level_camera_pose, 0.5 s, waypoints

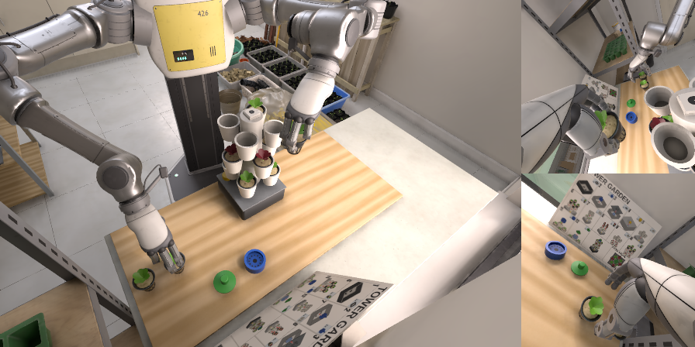R -215 666 303, 0 100 0, 57 0 -82, 74, tips 11 6 134, 26 96 136, 7 96 136, -11 44 71. L 93 432 477, 1 100 -1, 46 1 89, 39, tips 14 -22 134, 25 -77 135, 7 -77 135, -11 -47 60. Camera 795, 2 76 65, 100 -3 0
R446666326500600500557500418074t500500500i500500500m500500500r500500500 L523608369501600499546501589039t500500500i500500500m500500500r500500500

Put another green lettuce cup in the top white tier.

R446671326500600499557499418074r500500499 L513604390500600500543500590024t499489498i499505499m500506498
